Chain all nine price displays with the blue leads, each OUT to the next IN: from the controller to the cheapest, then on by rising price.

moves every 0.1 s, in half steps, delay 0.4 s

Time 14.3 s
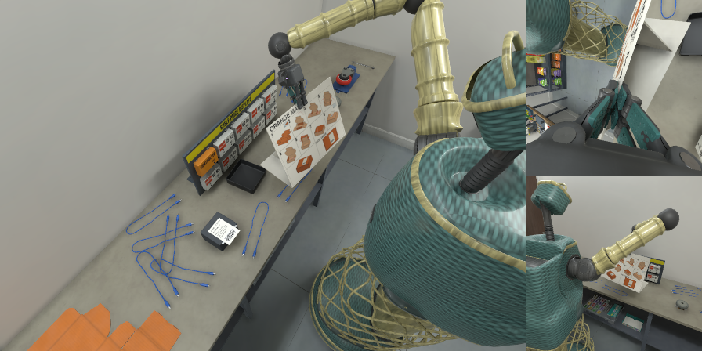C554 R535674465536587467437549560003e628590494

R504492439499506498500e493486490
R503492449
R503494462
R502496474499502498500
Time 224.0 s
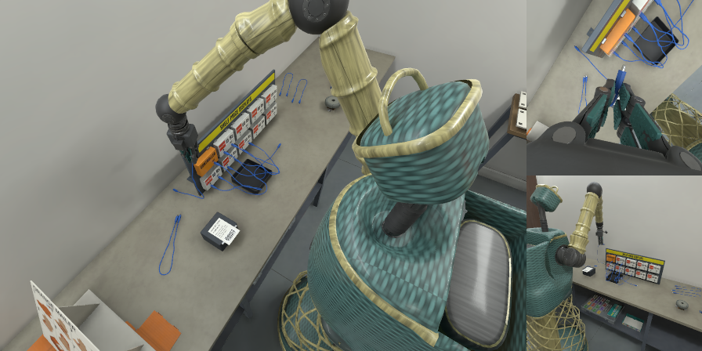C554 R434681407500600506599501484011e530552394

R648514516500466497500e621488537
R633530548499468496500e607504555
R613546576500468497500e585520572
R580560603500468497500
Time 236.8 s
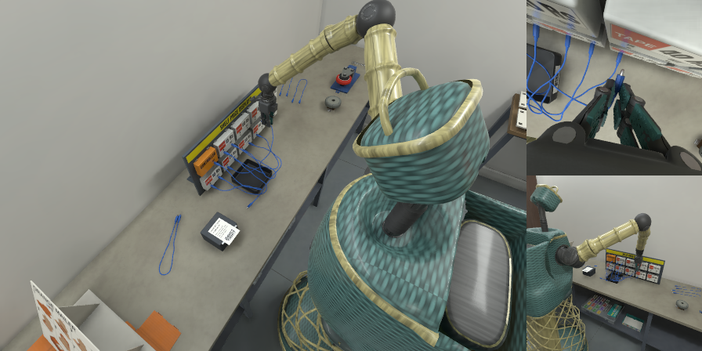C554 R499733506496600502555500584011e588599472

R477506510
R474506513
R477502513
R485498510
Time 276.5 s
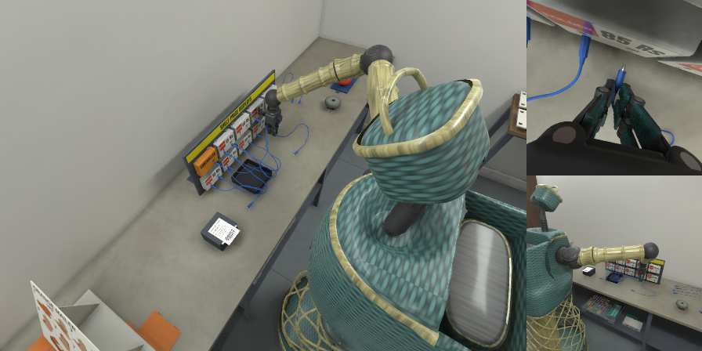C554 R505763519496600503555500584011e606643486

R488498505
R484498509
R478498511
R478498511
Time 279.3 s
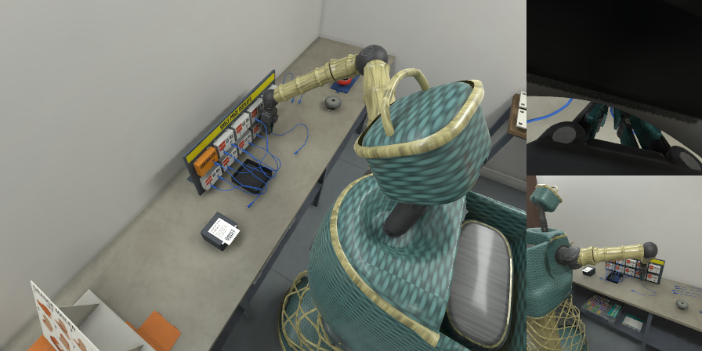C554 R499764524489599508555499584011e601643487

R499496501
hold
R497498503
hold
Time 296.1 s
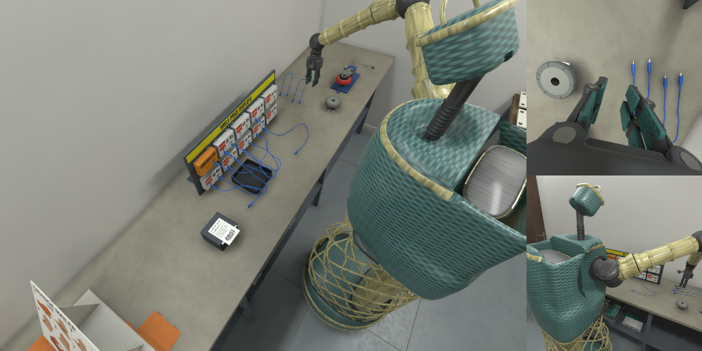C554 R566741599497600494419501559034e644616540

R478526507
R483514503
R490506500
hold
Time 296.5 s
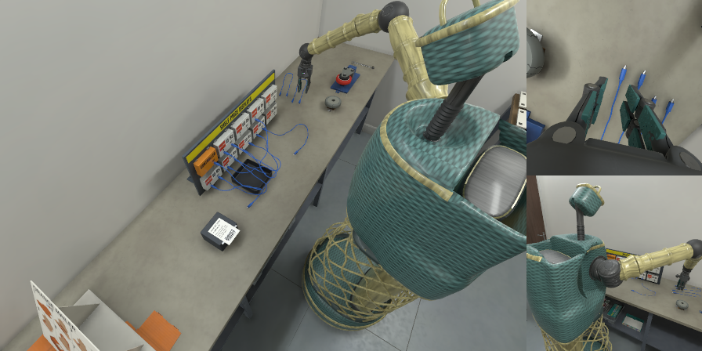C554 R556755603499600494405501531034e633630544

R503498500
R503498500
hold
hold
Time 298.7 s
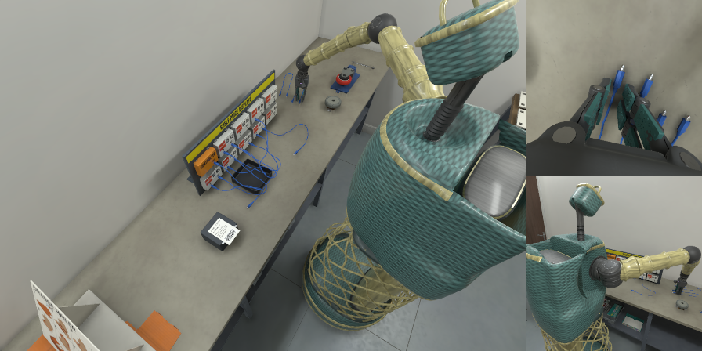C554 R553772604499600494404500529023e627641545

hold
R501504498498500499477
hold
hold
R501504498
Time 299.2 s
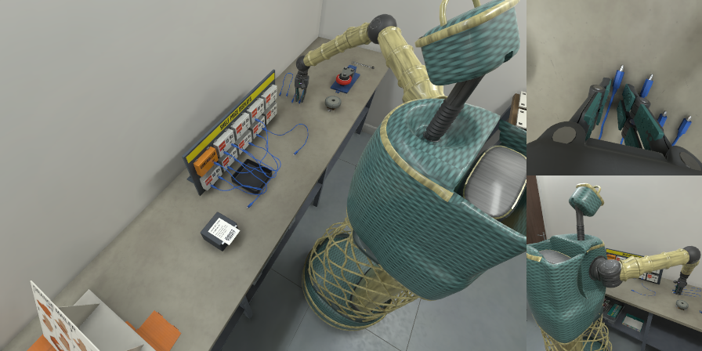C554 R553772604498600495405500530023e626642545

R501504498500500500500
hold
hold
R501492498
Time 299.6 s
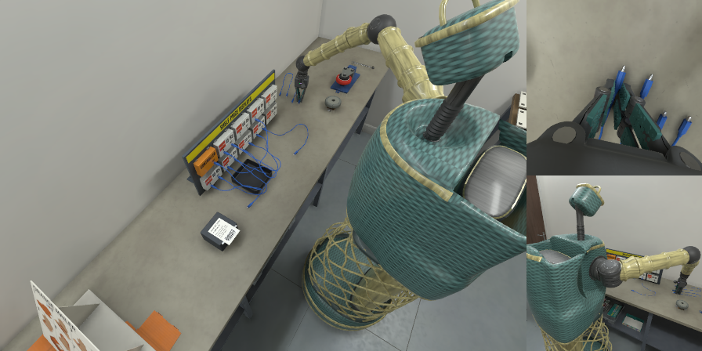C554 R553772604498600494405500530011e626642545

R501478498
R501450498500502500500
R501426498500504500500
R498402499500510500500e526444491
R498388499500516500500e525436488
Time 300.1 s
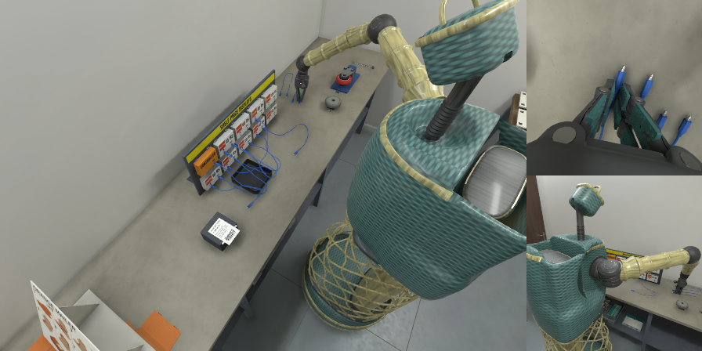C554 R553771604498600494405500530011e626642545

R497382500498520499500e524432483
R498382499498524499500e521434481
R498382499500526500500e519434479
R498380499500526500500e521436478
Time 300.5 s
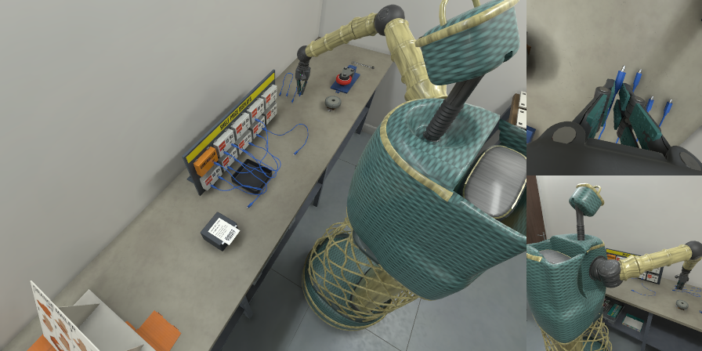C554 R554755604497600495406499535011e631632544

R498380499500528497500e515438476
R498382499500530497500
R498384499500532500500
R498382499500532500500
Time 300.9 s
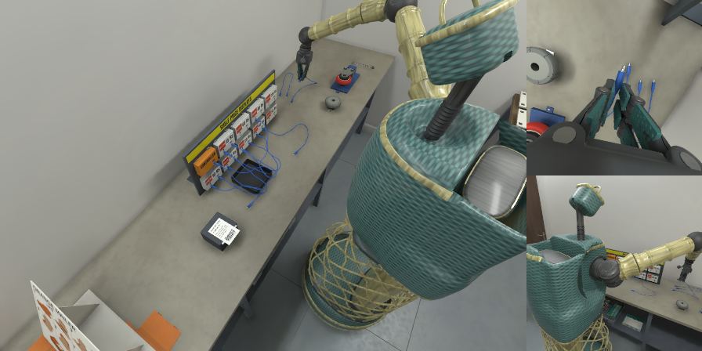C554 R553730604496600495414499551011e636617540

R501382498500532500500
R500384497500534500500
R494386491500536500500e503450468
R491392479498536499500e501450467
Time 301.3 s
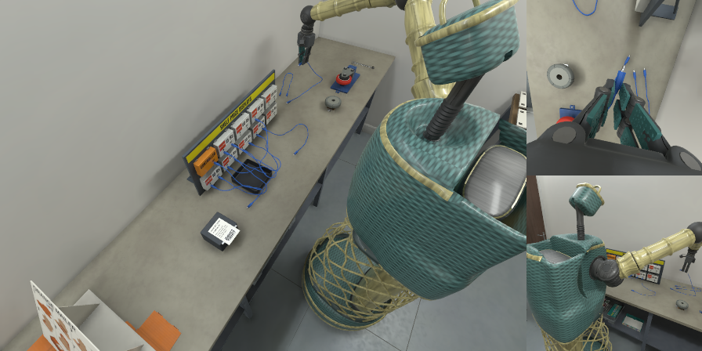C554 R553704604495600496428499569011e639604534

R483428451500536497500e501448464
R475472424501536498500e499446460
R472526414500536500500
R473560417500536500500
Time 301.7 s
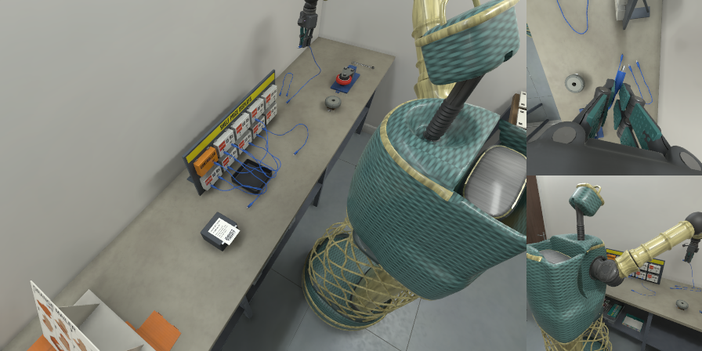C554 R553680603494600497448499585011e641592527

R475582424500536500500
R474586425499536502500
R474584425499534502500
R476582427500534500500
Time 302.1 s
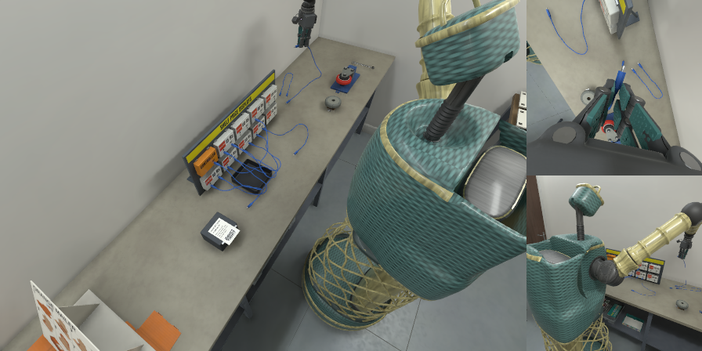C554 R548677587494600499473499596011e641581519

R475584424500534500500
R477586425500532500500
R476586427500532500500
R476584427500530500500e425504481
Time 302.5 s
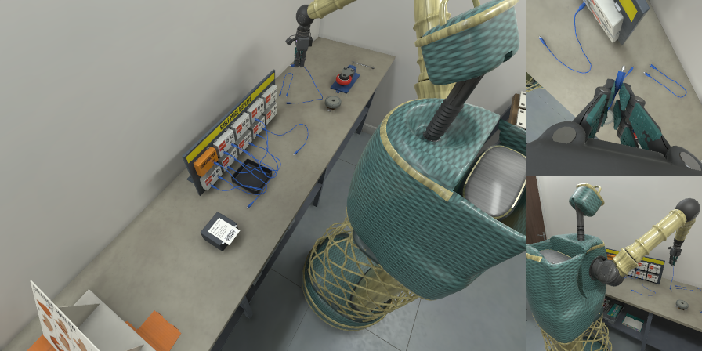C554 R543696572494600500499500600011e633577515

R475586424500528503500
R474586425500528503500
R475586428500526500500
R471588430500524500500
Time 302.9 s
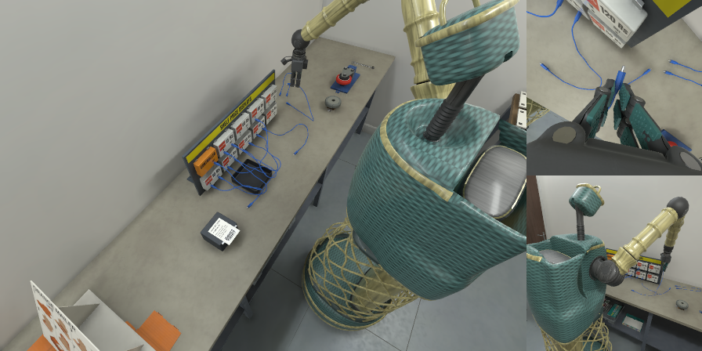C554 R538715556494600502524500597011e617575510

R467594440500522500500
R463596449500518500500
R459588468499512502500
R459578486499508502500
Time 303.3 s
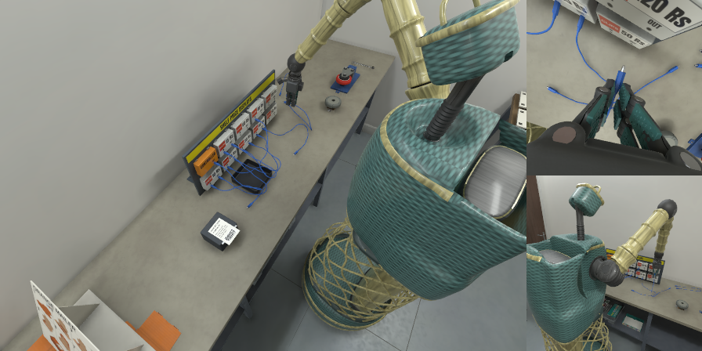C554 R532733540494600503543500590011e599578505

R464562502
R469548510
R476530513502500501500
R486516510
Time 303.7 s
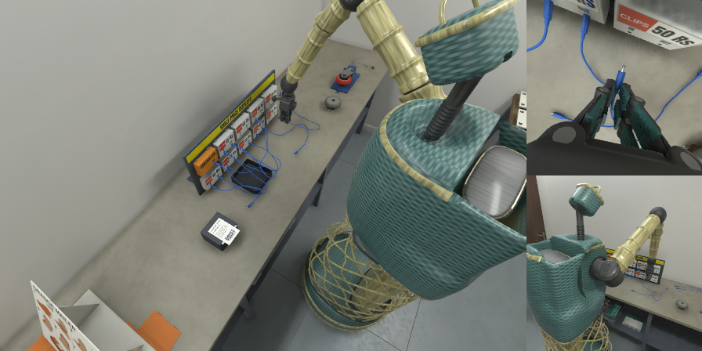C554 R524753531495600503554500584011e578589501

R495504504
R502500501
hold
hold
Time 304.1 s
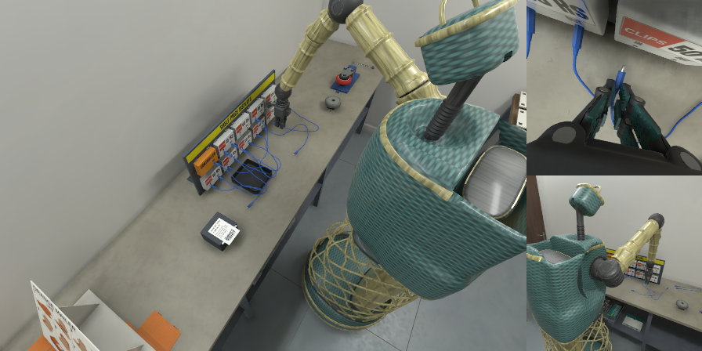C554 R518763533495600503555500584011e570599503

hold
R494496501
R488494504
R485496504
R489496502
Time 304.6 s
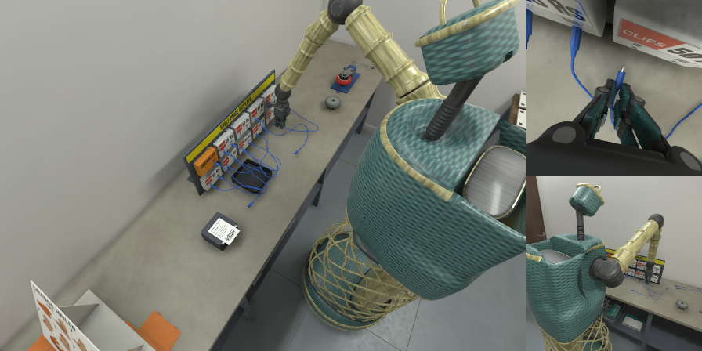C554 R518763534495600504555500584011e570600503

R494498501
R497498500
hold
hold
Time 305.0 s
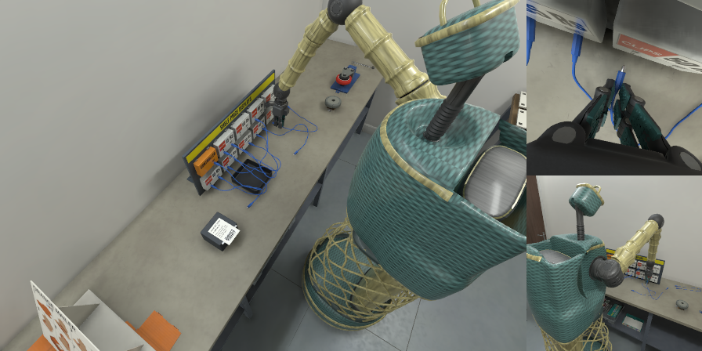C554 R516762535495600504555500584011e569600503

hold
R500502507
R498504516
R497504515
R493502510
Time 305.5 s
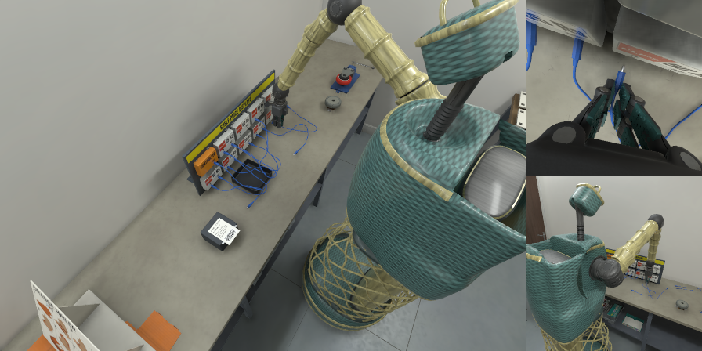C554 R515762535495600504555500584011e569600503

R489498505
R489498505
R488498506
R488498506
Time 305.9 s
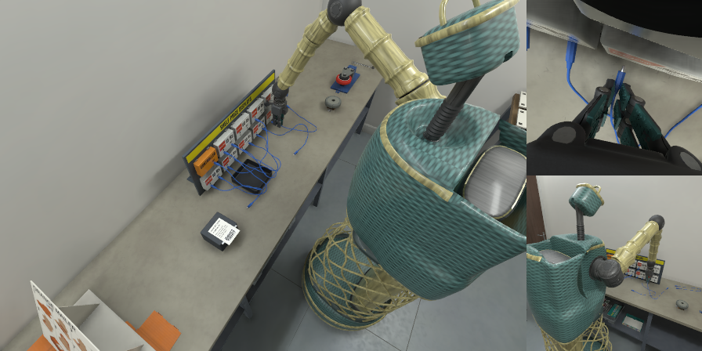C554 R514763537495600504555500584011e570602505

R483498510
R479500512
R476500513
R479498512
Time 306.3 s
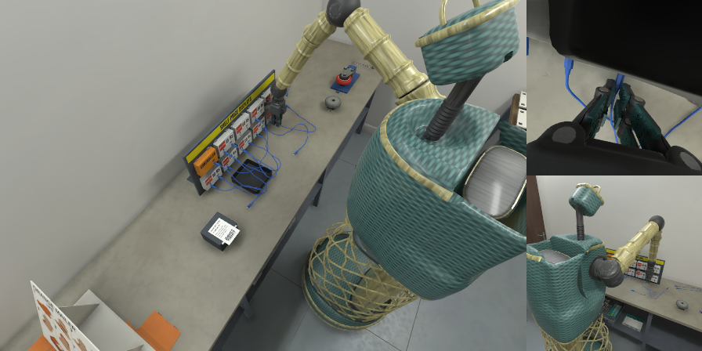C554 R513763538495600504555500584011e569603505

R480498511
hold
hold
R489496505
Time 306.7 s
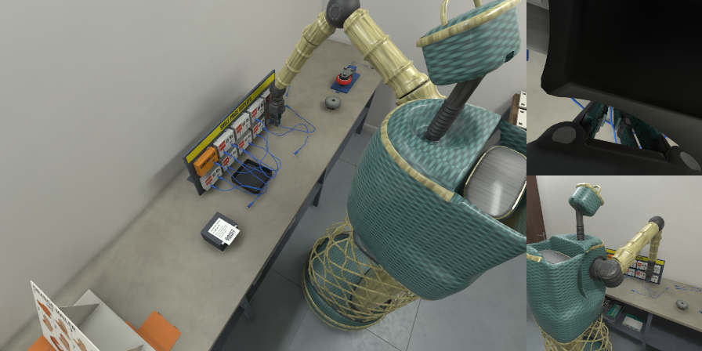C554 R511763539494600504555500583011e569604505

R497496500496500495515
hold
R498496499
R499498502
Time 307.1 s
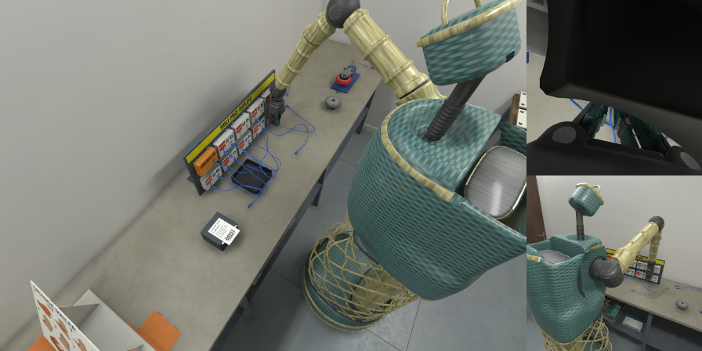C554 R510763540492600505555500583011e569604505

hold
hold
R504492498498500496508
R513486492
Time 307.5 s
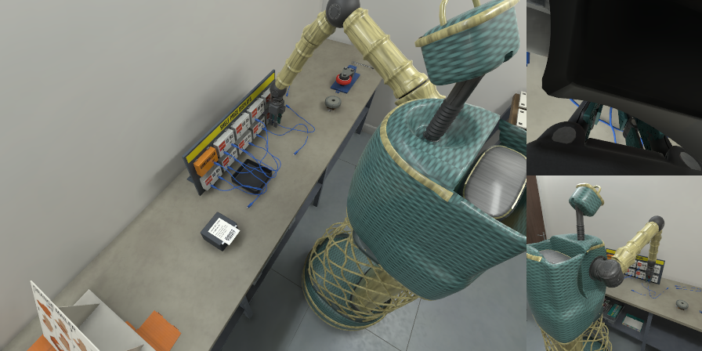C554 R511763539493600505555500583026e569604505

R531476480
R548466473
R569456478
R590454490500502500500e562440502
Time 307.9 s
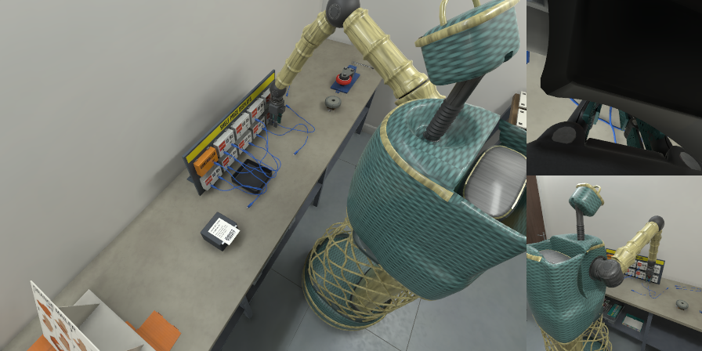C554 R511762539494600505555500583034e569603505

R601462517500508500500
R603476546498512499500
R592492567498514499500
R583502583500516497500
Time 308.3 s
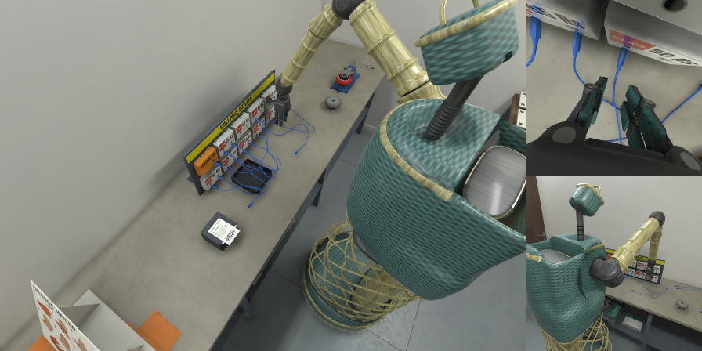C554 R521755535495600504555500583034e574594503

R567502596500518497500
R545496603500520497500
R508486603500520500500
R468478600500518500500
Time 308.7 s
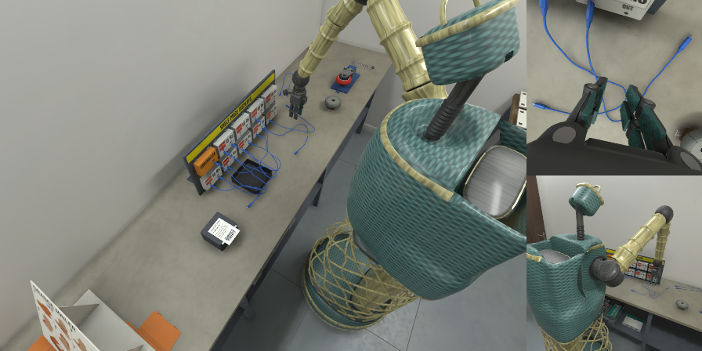C554 R542750543494600504562500579034e590587508

R439480589501518498500
R425490575501516498500
R436520553501512498500
R456546535502508501500e466562520
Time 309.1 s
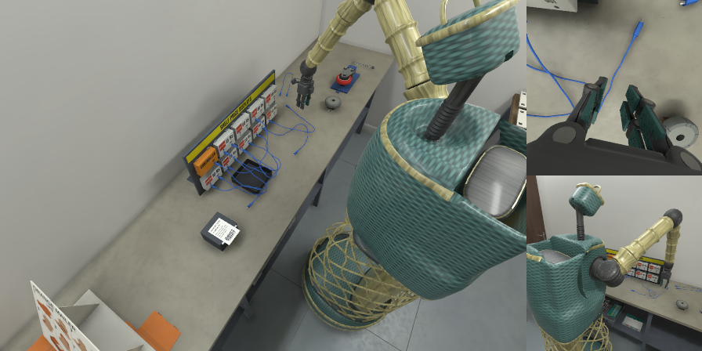C554 R551749564496600504572501569034e601591517

R477556515502504501500e479554519
R492550504502502501500e485540514
R497536498e488524506
R498520496
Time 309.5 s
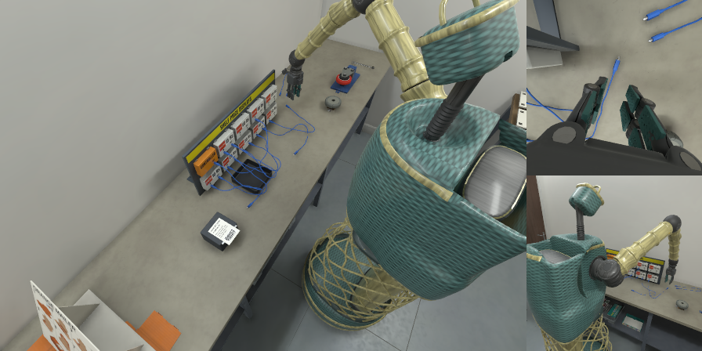C554 R538748581498600504580500561034e594601521

R498508496
hold
R500500500
R502500501
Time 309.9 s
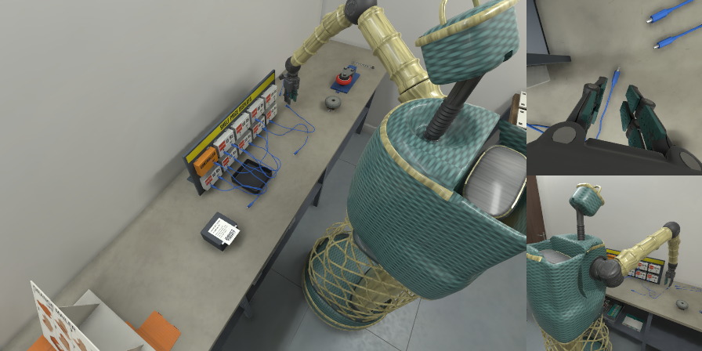C554 R535759584497600504581500559034e590610524

hold
R501498498
hold
hold
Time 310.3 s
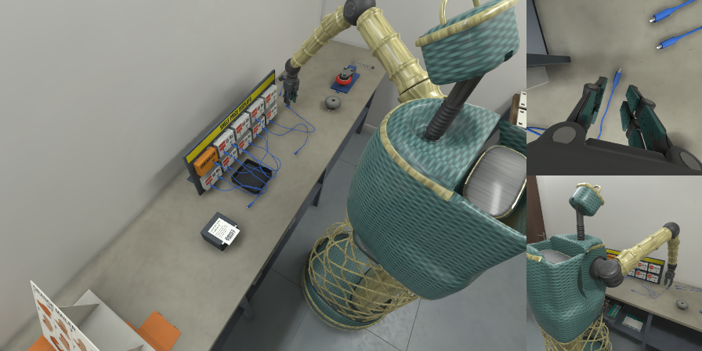C554 R535760583497600504581500559034e590611524

R500506500500500500489
R500516500
R501532498
R500540497
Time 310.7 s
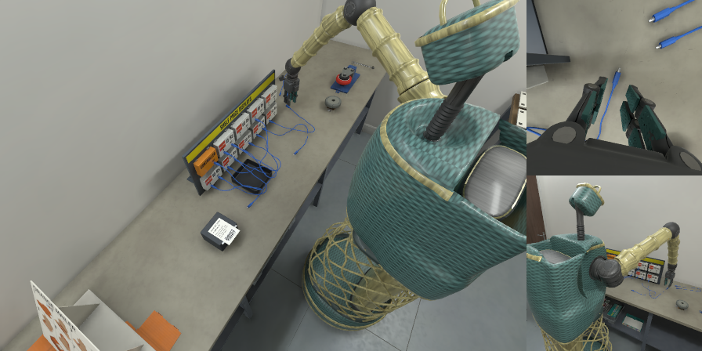C554 R535760583497600504581500559034e590611524

R498542499
R498536499
R501526498
R501516498
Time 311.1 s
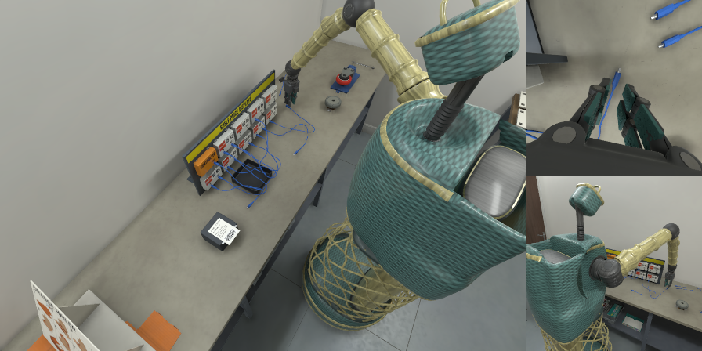C554 R535763583497600504581500559023e589614525

R498508499
R498504499
hold
R500504500500502500477
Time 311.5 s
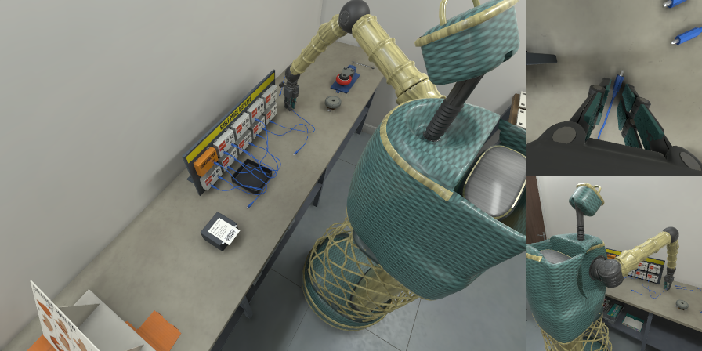C554 R535771583497600504581500559023e587620526

hold
hold
hold
hold
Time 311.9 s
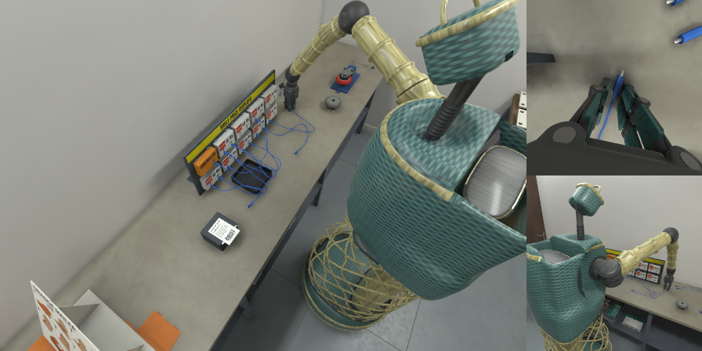C554 R535772583497600504581500559023e587620526

hold
R502492501
R502478501
R503450495500498500500
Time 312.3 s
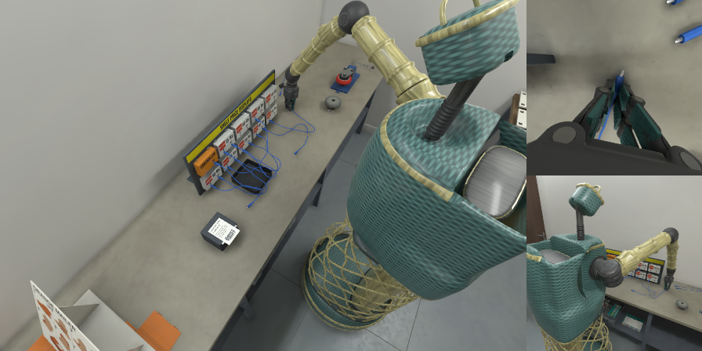C554 R535772583497600504581500558011e587620526

R512430486
R536424469500496500500
R563432452498494499500
R582452440498492499500
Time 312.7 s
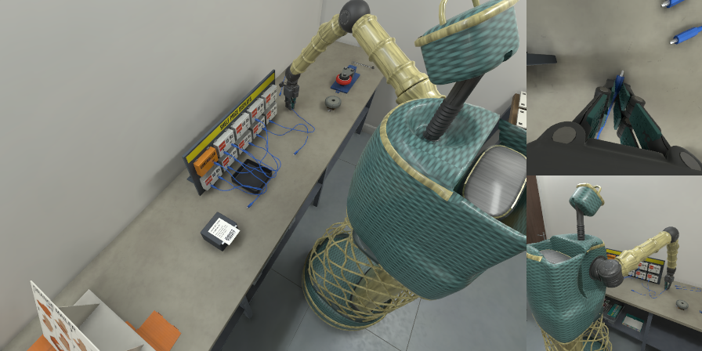C554 R536769584497600504581500558011e587619526

R587472429500490497500
R589486423500490497500
R582486418498490499500
R559476407498488499500
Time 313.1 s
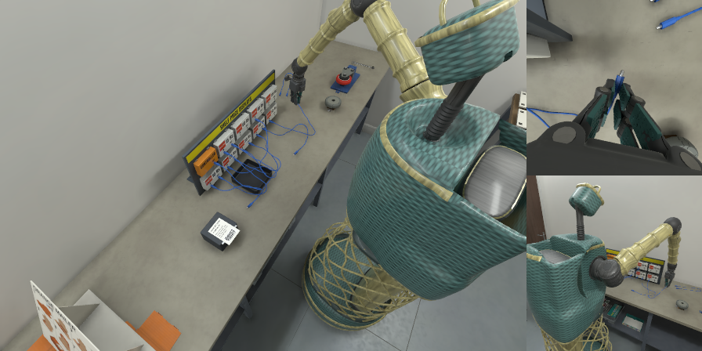C554 R545754576496600504579500561011e594603522

R529464400498488499500
R488454403500488497500e488442445
R452446412500488497500
R428444425498486499500
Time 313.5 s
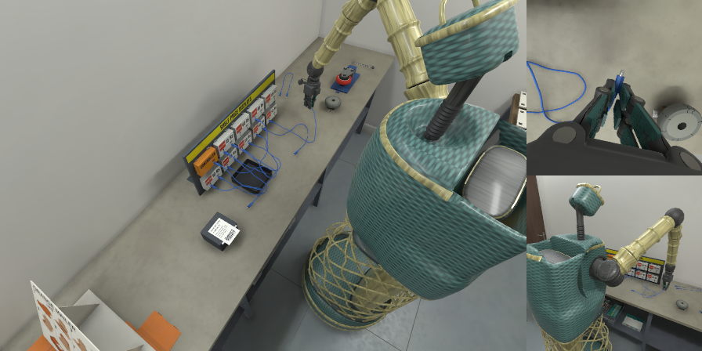C554 R563751559496600504574500567011e603589517

R419444435498486499500
R412444440498488499500
R410444441497490500500
R407448441499490502500
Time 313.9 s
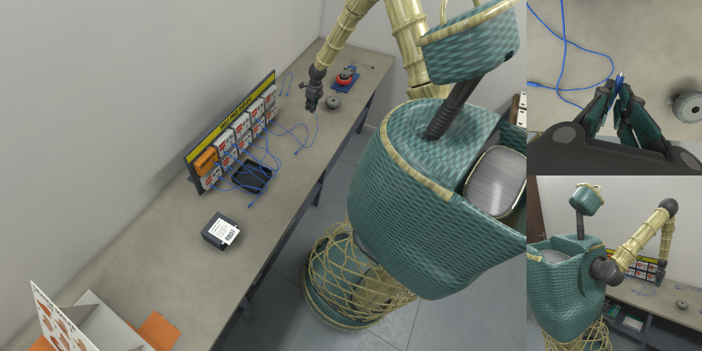C554 R558740539496600504568499573011e601576505

R406454443499490502500
R398468450500490500500
R394484462500492500500
R405514482499494502500
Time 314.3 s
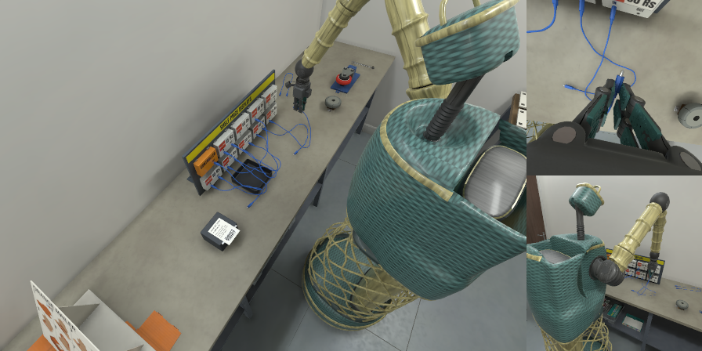C554 R540728526497600503561500579011e595569493

R421540501499496502500
R446550514
R464546516
R479532512
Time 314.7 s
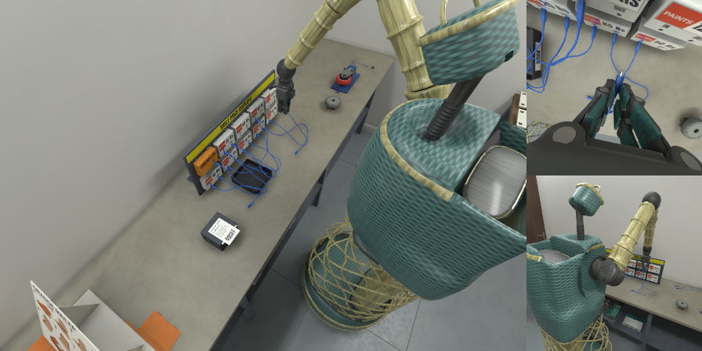C554 R518723517497600503556499583011e585568484

R487518508
R495508504
hold
hold
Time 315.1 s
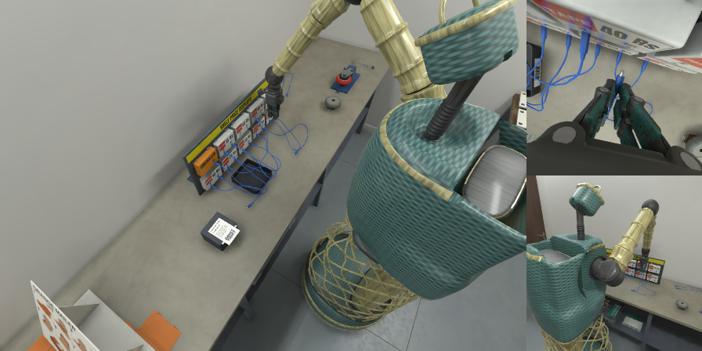C554 R507732520497600502555500583011e575578487

hold
hold
hold
hold
R502500501
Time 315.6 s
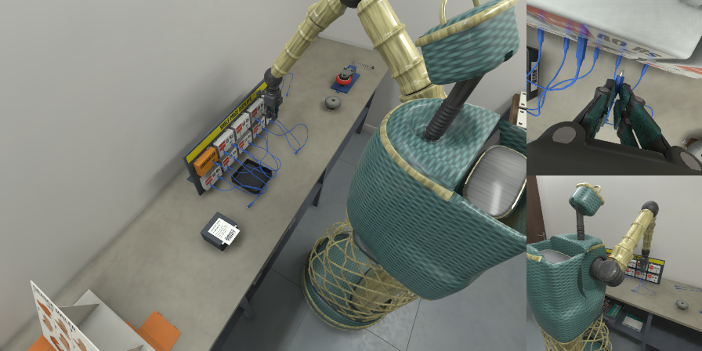C554 R506734520496600503555500583011e573580488

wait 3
R490498503
R483496507e500510510
R480498511e499512512
R483500510e497510508
